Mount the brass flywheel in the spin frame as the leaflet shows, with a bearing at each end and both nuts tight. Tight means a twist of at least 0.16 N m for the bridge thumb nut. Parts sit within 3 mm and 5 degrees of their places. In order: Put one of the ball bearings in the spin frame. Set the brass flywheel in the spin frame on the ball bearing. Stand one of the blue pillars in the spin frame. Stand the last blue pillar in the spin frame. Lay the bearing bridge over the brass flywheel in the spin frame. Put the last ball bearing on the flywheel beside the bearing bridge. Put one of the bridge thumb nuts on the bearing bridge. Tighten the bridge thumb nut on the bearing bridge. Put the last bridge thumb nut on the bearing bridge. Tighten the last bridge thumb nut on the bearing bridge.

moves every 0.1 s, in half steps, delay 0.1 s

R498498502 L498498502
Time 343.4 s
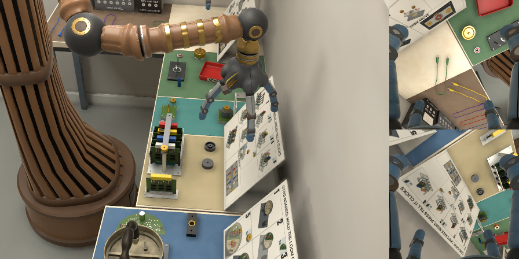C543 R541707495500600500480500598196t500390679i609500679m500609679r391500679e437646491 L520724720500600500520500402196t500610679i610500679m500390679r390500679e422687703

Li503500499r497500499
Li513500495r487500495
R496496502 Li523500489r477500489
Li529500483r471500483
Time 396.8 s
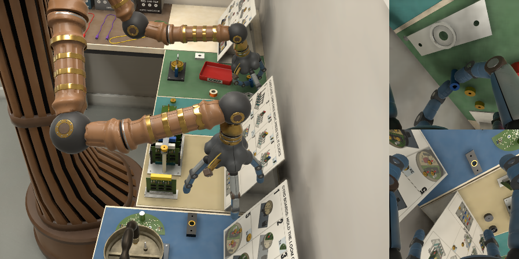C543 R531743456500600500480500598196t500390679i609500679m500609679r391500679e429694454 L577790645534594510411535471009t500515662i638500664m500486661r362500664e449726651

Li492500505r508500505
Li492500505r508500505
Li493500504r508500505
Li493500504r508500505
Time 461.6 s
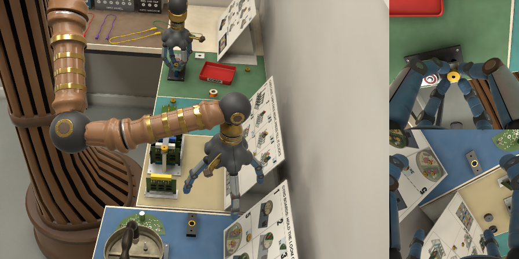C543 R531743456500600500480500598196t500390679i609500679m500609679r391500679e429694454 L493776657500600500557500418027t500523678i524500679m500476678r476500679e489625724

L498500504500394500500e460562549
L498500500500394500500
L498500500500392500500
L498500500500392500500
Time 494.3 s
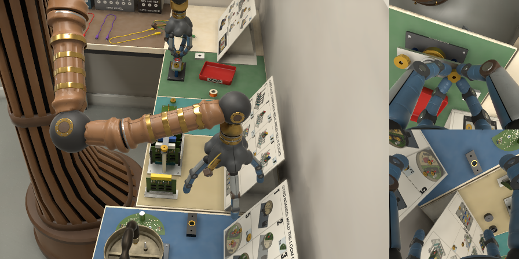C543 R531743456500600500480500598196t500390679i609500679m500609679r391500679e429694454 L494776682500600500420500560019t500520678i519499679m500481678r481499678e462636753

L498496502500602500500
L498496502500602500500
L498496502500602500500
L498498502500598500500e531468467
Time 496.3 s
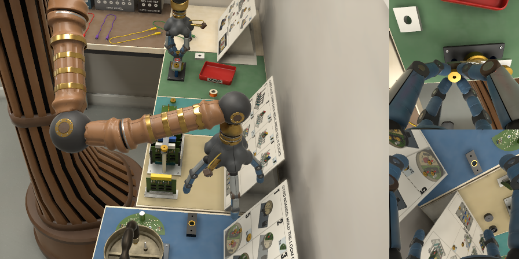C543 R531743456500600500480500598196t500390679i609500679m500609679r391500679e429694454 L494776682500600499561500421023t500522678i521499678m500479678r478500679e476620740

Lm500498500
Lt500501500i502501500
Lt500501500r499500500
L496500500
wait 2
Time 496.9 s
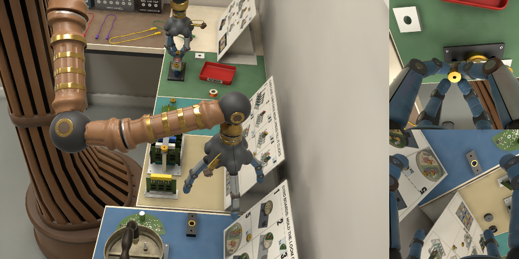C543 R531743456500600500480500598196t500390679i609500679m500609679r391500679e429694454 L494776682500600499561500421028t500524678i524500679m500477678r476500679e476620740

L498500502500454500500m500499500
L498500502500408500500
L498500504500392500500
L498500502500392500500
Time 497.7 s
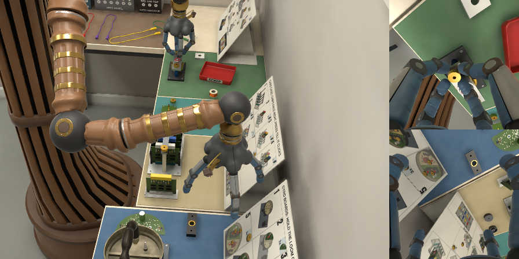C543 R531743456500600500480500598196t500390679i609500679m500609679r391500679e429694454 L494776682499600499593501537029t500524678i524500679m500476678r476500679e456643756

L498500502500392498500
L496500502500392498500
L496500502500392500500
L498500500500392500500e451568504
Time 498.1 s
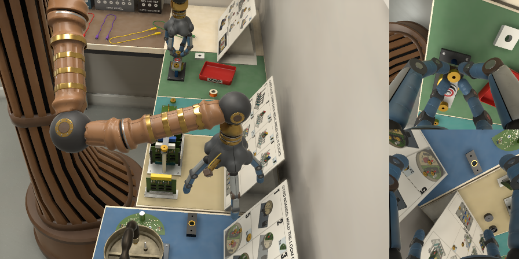C543 R531743456500600500480500598196t500390679i609500679m500609679r391500679e429694454 L494776682500600499535501593029t500524678i524500679m500476678r476500679e442658760

L500500500502394500500
L498500500502394500500
L498502502500392500500
L498500502500392500500
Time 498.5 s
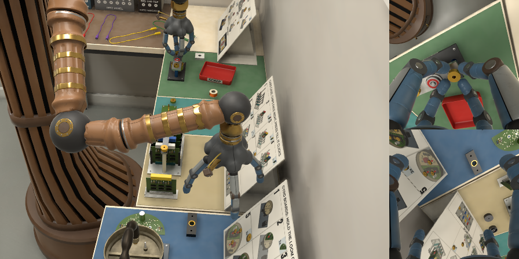C543 R532743456500600500480500598196t500390679i609500679m500609679r391500679e429694454 L494776682500600500455500589029t500524678i524500679m500476678r476500679e430675759

L498500502500392500500
L498500500502392498500
L498500500502392500500e453574464
L498500500500392500500
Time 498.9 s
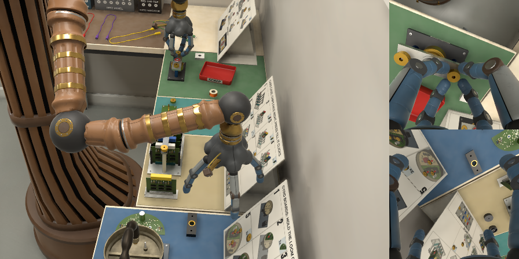C543 R531743456500600500480500598196t500390679i609500679m500609679r391500679e429694454 L494776682500600499407500537029t500524678i524500679m500476678r476500679e421688755

L498500502502392500500
L498500500502394500500
L498500500502394500500
L498500500502392500500e460572432
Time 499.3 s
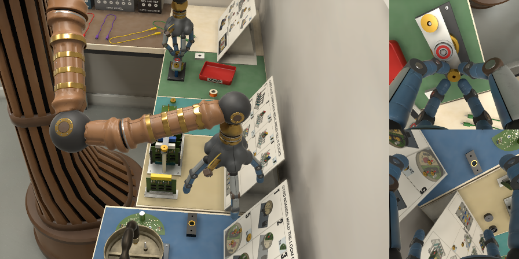C543 R531743456500600500480500598196t500390679i609500679m500609679r391500679e429694454 L494776682499600499410499456029t500524678i524500679m500476678r476500679e410705743

L498500500502392498500
L498500502502392498500
L498500500502392500500
L498500500502392500500t500498500i498500500m500502500r502500500e478558406
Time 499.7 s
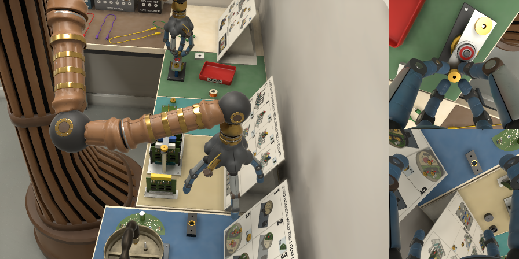C543 R531743456500600500480500598196t500390679i609500679m500609679r391500679e429694454 L494776682500600499483499402029t500524678i524500679m500476678r476500679e399725721

L498500500502394500500t500496500i495500500m500504500r504500500
L498500502502402500500r505500500
L498500502502438500500t500496500i495500500m500504500r505500500
Lt500501500i495500500m500504500r505500500
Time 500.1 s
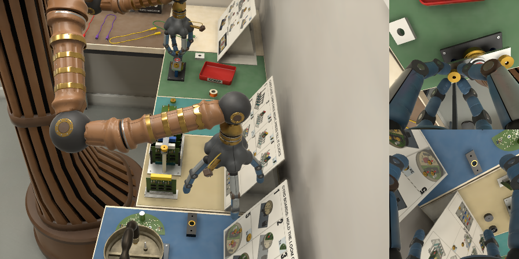C543 R531743456500600500480500598196t500390679i609500679m500609679r391500679e429694454 L494776682500600499555499417022t500521679i521500679m500479679r479500679e396734702

L498500502502498500500t500501500i499500500m500505500r500501500
Lt500498499i496500498m500503499r504501498
L498500500500508500500t500494497i492500495m500506496r509500495
L498500500500548500500t500491496i488500493m500510493r513500493
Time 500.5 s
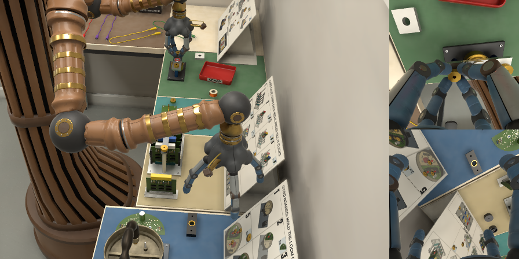C543 R531743456500600500480500598196t500390679i609500679m500609679r391500679e429694454 L494776682500600500558500419021t500521679i520500680m500481679r480500680e396734702

L498500500500588498500i487500493m500511493r513500493e516460590
L498498502498606498500m501511494
L498498502498608500500
L498498502498608500500r512499494
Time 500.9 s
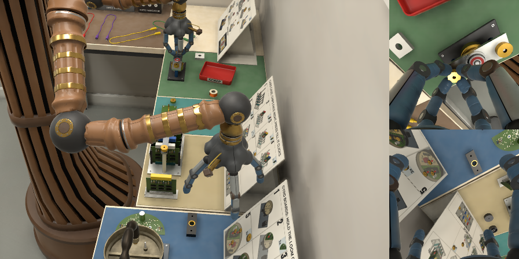C543 R531743456500600500480500598196t500390679i609500679m500609679r391500679e429694454 L494776682500600500496500400019t500519678i519500679m499481678r481500679e400723723

L498498502498610500500i488500494m501510495e538430592
L498498502498610500500
L498498502498608500500
L498498502498608500500e546422568
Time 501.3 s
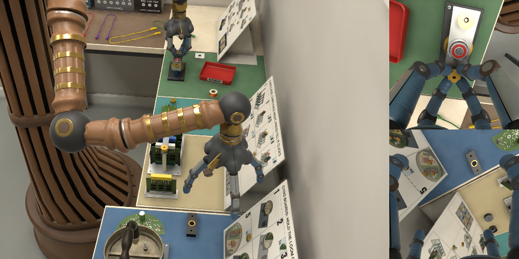C543 R531743456500600500480500598196t500390679i609500679m500609679r391500679e429694454 L494776682500600501423500436019t500519678i519500679m499481678r481500679e409708741

L498498502498608500500
L498498502498608500500
L498498502498608500500
L498498502498608500500e557416539
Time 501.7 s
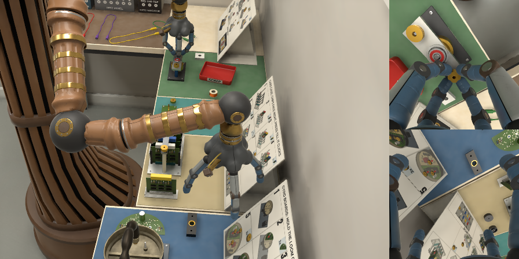C543 R531743456500600500480500598196t500390679i609500679m500609679r391500679e429694454 L494776682500600501401500513019t500519678i519500679m499481678r481500679e420690753

L498498502498608500500
L498498502498608500500
L498498502500608500500
L498498502500608500500
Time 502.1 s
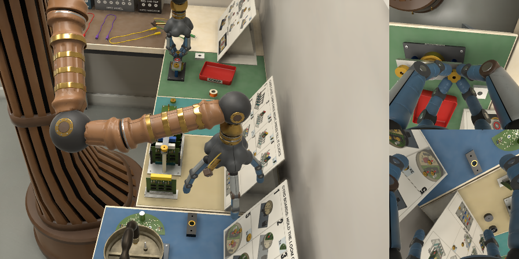C543 R531743456500600500480500598196t500390679i609500679m500609679r391500679e429694454 L494776682500600500435500576019t500519678i519500679m500481678r481500679e429677758

L498498502498608502500
L498498502498608502500
L498498502500608500500e561424495
L498498502500608498500
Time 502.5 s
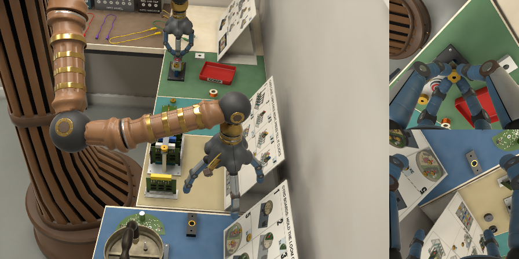C543 R531743456500600500480500598196t500390679i609500679m500609679r391500679e429694454 L494776682500600500523500597019t500519678i519500679m500481678r481500679e445656759

L498498502498608500500t500493496m501510495r512498493
L498498502498608500500
L498498502500608500500
L498496502500608500500
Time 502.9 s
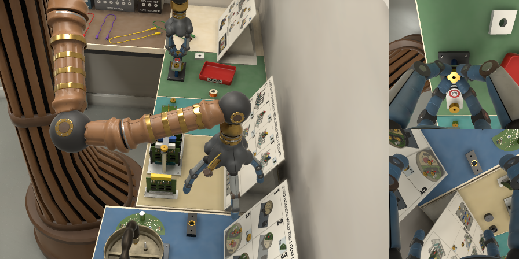C543 R531743456500600500480500598196t500390679i609500679m500609679r391500679e429694454 L494776682500600500587500549018t500519678i519500679m500481678r481499678e457642755

L498496502500608500500e560430463
L498498502500608500500
L498498502500608500500t500495497i491500495m500508496r509499495
L498496502500608500500t500498500i497500499m500503499r503500499
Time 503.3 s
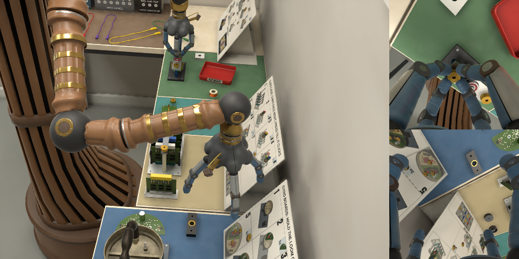C543 R531743456500600500480500598196t500390679i609500679m500609679r391500679e429694454 L494776682500600500595500468018t500519678i519500679m500481678r481499678e470628747

L498496502500600500500t500501500i501500500m500499500r499500500
L498498502500562500500t500501500m500499500r499500500
L498498502t500502499i502500499m501498499r498499499
Lt500502499i502500499m501498499
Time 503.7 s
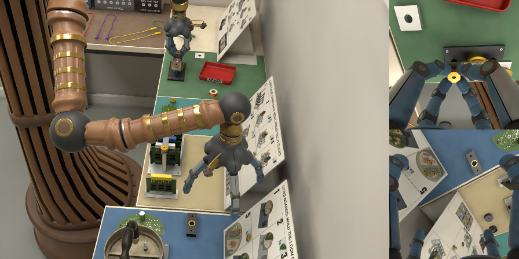C543 R532743456500600500480500598196t500390679i609500679m500609679r391500679e429694454 L494776682500600500561500421022t500520678i520499679m499479679r479499679e476621740

Lt500502500i502500500r498500500
L498500502500492500500r499500500
L498500500500454500500i503500500r499500500
L498500500498412500500t500501500r499501500
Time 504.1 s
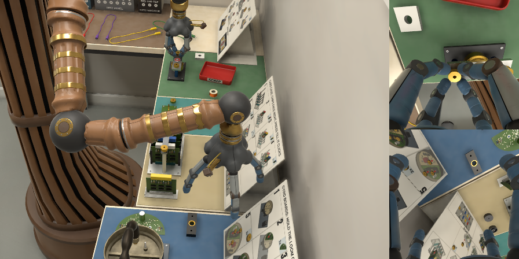C543 R531743456500600500480500598196t500390679i609500679m500609679r391500679e429694454 L494776682500600500566500425026t500523678i522499679m500477678r477499678e474623742

L496500502498394500500t500501500i502501500m500499501
L496500504500392500500
L496500502500392500500t500501501m500499501
L498500500500392500500r499500500
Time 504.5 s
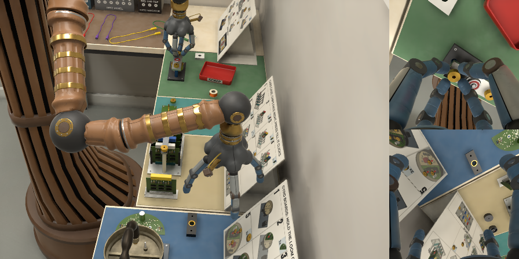C543 R531743456500600500480500598196t500390679i609500679m500609679r391500679e429694454 L494776682500600500599500485028t500523678i524500679m500476679r477500678e465632751

L498500500502392500500
L498500500502392500500e454560522
L498500502500392498500
L498500502500394498500
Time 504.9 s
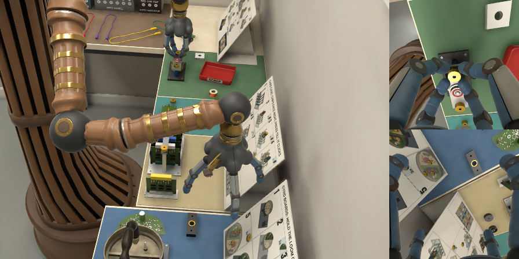C543 R531743456500600500480500598196t500390679i609500679m500609679r391500679e429694454 L494776682500600500570500571029t500524679i524500679m500476679r476500678e449650759

L498500502500394500500
L498500500500392500500
L498500500500392500500
L498500502500392500500
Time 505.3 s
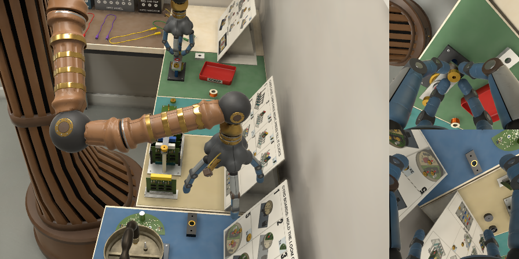C543 R531743456500600500480500598196t500390679i609500679m500609679r391500679e429694454 L494776682500600499495501600029t500524679i524500679m500476679r476500679e436666760

L498500502502392500500e451572488
L498500500502392500500
L498500500500392500500
L498502500500392500500
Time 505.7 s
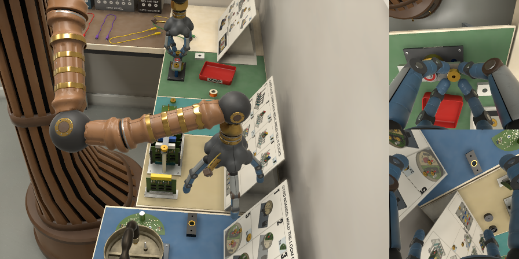C543 R531743456500600500480500598196t500390679i609500679m500609679r391500679e429694454 L494776682500600499423500563029t500524679i524500679m500476679r476500679e424683756

L498500502502392500500e453574468
L498500502502394500500
L498500500502394500500
L498500500500392500500
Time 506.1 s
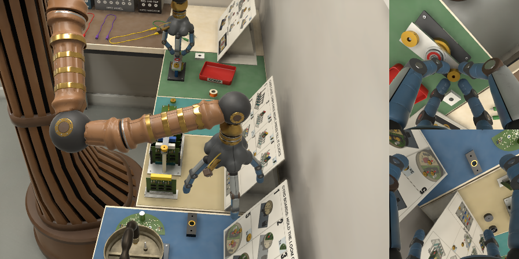C543 R531743456500600500480500598196t500390679i609500679m500609679r391500679e429694454 L494776682499600499400499496029t500524679i524500679m500476679r476500679e415696750

L498500502502392498500
L498500500502392500500e462572430
L498500500502392500500
L498500502502392500500
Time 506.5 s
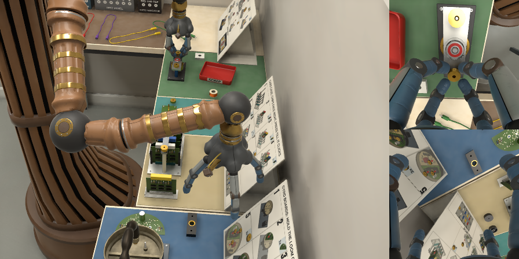C543 R531743456500600500480500598196t500390679i609500679m500609679r391500679e429694454 L494776682500600499444499417029t500524679i524500679m500476679r476500679e403717731

L498500500502392500500
L498500500502394500500t500497500i498500500m500503500r502500500e476558406
L498500500502394500500t500495500i495500500m500505500r504500500
L498500502502400500500t500495500m500505500
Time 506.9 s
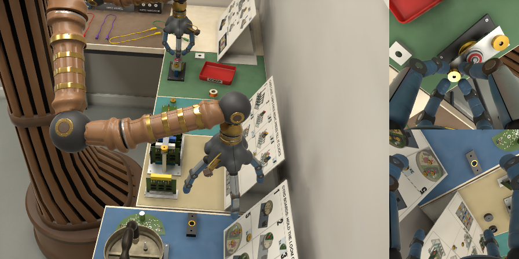C543 R531743456500600500480500598196t500390679i609500679m500609679r391500679e429694454 L494776682500600499514499401028t500524679i524500679m500476679r476500679e398728715

L498500500502438500500t500494500i495500500m500506500r505500500
Lt500499499i495500500m500501499r505500500
L498500502502498500500i499500500r505500500
Lt500496497i495500497m499507496r504500497
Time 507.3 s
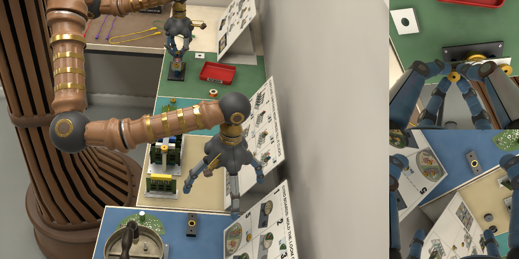C543 R531743456500600500480500598196t500390679i609500679m500609679r391500679e429694454 L494776682500600499558499419021t500519680i520500680m501479680r480500679e396734702

L498500502502508500500t500492497i491500495m499511495r508500495
L498500502500548498500
L498500502500588498500m500510496e514460592
L496500502500606500500i491500495m501511495r509500495
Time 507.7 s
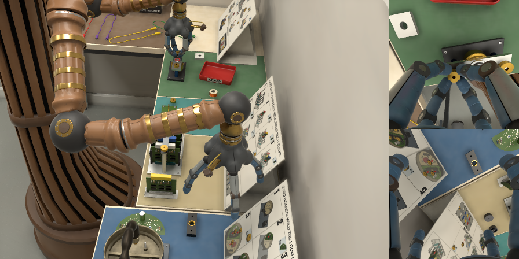C543 R531743456500600500480500598196t500390679i609500679m500609679r391500679e429694454 L494776682500600500537500407019t500519679i519500679m500480679r480500679e397730712

L498500502498610500500t500492496i490500495m501512495r510500495
L498500502498610500500t500491495i489500494m501513494r511499494e533434597
L498498502498610500500i488500494
L498498502498610500500m500513493
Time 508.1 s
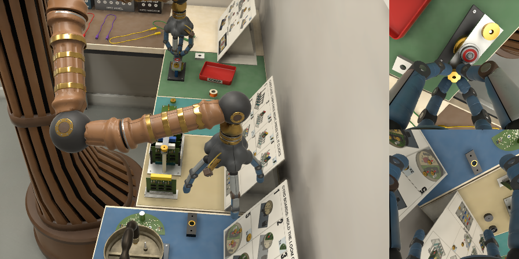C543 R531743456500600500480500598196t500390679i609500679m500609679r391500679e429694454 L494776682500600501456501410018t500519679i519501679m500481679r481500678e404716733

L498500502498610500500r511500494
L498498502498608500500e550420571
L498498502498608502500
L498498502498610502500
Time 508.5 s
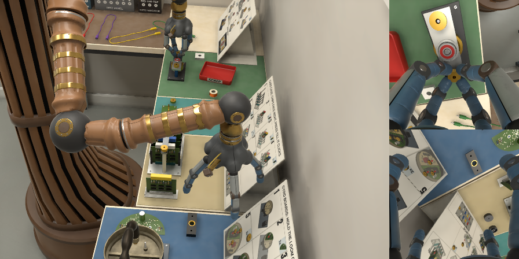C543 R531743456500600500480500598196t500390679i609500679m500609679r391500679e429694454 L494776682500600501404500471018t500519679i519501679m500481679r481500678e414699748

L498498502498610500500
L498498502498610500500
L498498502498610500500e557416531
L498498502498608500500
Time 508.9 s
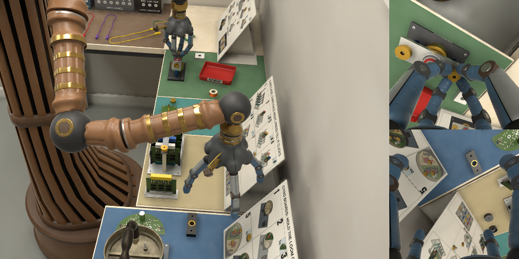C543 R531743456500600500480500598196t500390679i609500679m500609679r391500679e429694454 L494776682500600500415500552018t500519679i519501679m500481679r481500678e426681757

L498498502498608500500
L498498502500608500500
L498498502500608500500
L498498502500608500500e562420502
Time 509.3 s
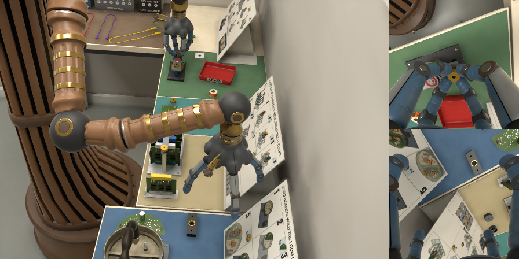C543 R531743456500600500480500598196t500390679i609500679m500609679r391500679e429694454 L494776682500600500481500598018t500519679i519501679m501481679r481500678e438665760

L498498502498608500500
L498498502498608500500
L498498502500608500500
L498498502500608500500
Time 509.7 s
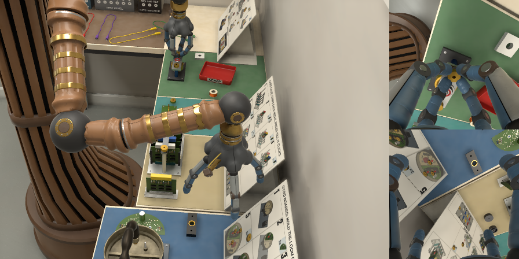C543 R531743456500600500480500598196t500390679i609500679m500609679r391500679e429694454 L494776682500600500560500580018t500519679i519501679m501481679r481500678e451649758

L498498502500608500500
L498498502500608500500
L498498502500608500500
L498498502500608500500e560432457
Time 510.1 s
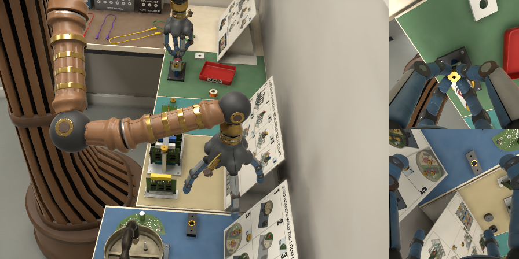C543 R531743456500600500480500598196t500390679i609500679m500609679r391500679e429694454 L494776682500600500600500509018t500519679i519501679m500481679r481500678e463635752

L498498502500608500500t500493497i491499495m500509496r508500496
L498498502500608500500t500498499i497500499m500503499r503500499
L498496502500600500500t500501500i501500500m500499500r499500500
L498498502500562500500t500501500i501500500m500499500r499500500
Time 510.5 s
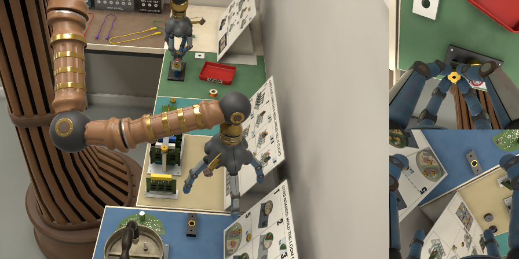C543 R531743456500600500480500598196t500390679i609500679m500609679r391500679e429694454 L494776682500600500574500433020t500519679i520500679m500480680r480500679e475622741

Lt500502499i502500499m500498499r498500499
Lt500502499i502500499m501498499r498500499
Lt500504500i504500500m501497500r497500500
Lt500503500i503500500m500497500
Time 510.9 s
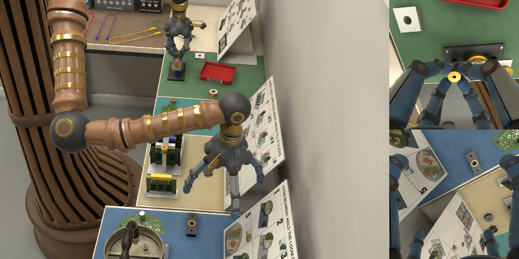C543 R531743456500600500480500598196t500390679i609500679m500609679r391500679e429694454 L494776682500600500561500421024t500522679i522500678m500478679r478500678e476620740

L498498500500480500500
L498498500500436500500
L496500502498402500500
L496502504498392500500
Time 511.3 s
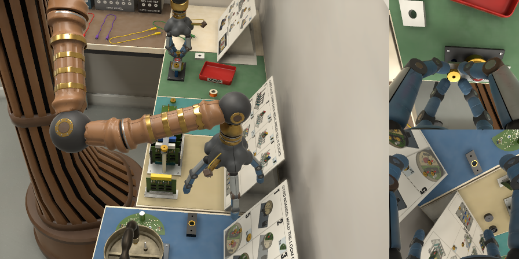C543 R532743456500600500480500598196t500390679i609500679m500609679r391500679e429694454 L494776682500600500577500437029t500525679i524500678m500476679r476500679e473623743

L498500502500392500500
L498500500500392500500
L498500500500392500500
L498500500500394500500
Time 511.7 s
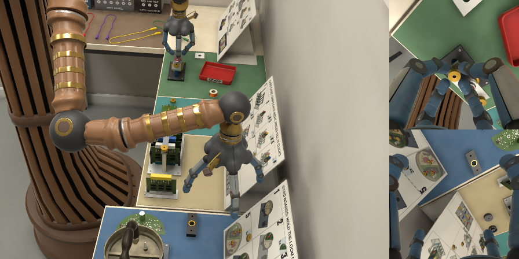C543 R531743456500600500480500598196t500390679i609500679m500609679r391500679e429694454 L494776682500600499597501525030t500525679i524500678m500476679r476500679e457641755

L498500502500394500500
L496500502502392500500
L496500502502392500500e451568512
L498500500500392498500
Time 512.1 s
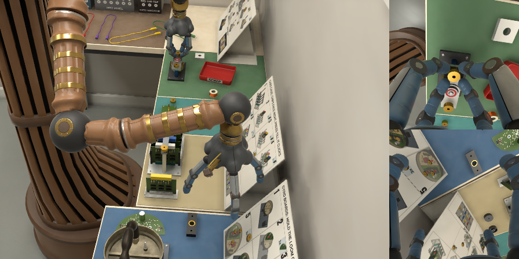C543 R531743456500600500480500598196t500390679i609500679m500609679r391500679e429694454 L494776682499600500556501583030t500525679i524500678m500475679r476500679e448652759

L498500500500392500500
L498500500500392500500
L498502502500392500500e449572491
L498502502502392500500
